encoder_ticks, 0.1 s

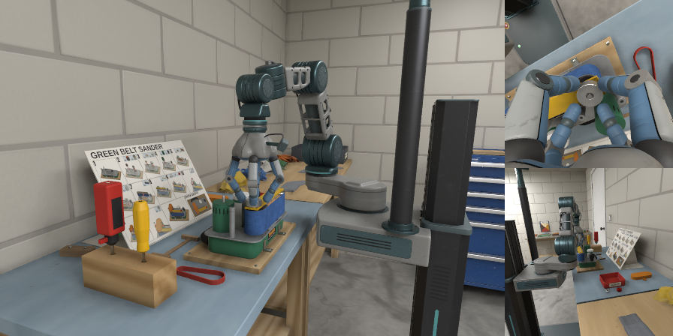R joints 22 -104 21 87 -1 73 60, 269 345 166, -1 0 -100, 92 40 0, 42, tips 0 -30 157, 30 0 157, 0 30 158, -30 0 157. Torso joints 573. Base. Camera -93 1059 370, 45 -88 -17, -89 -46 1
2300,865,2284,3033,2036,2875,2726,42,0,-30,157,30,0,157,0,30,158,-30,0,157,573,0,0,2048

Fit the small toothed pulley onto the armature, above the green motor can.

2298,871,2252,3026,2032,2913,2726,68,0,-48,157,48,0,157,0,48,158,-48,0,157,573,0,0,2048
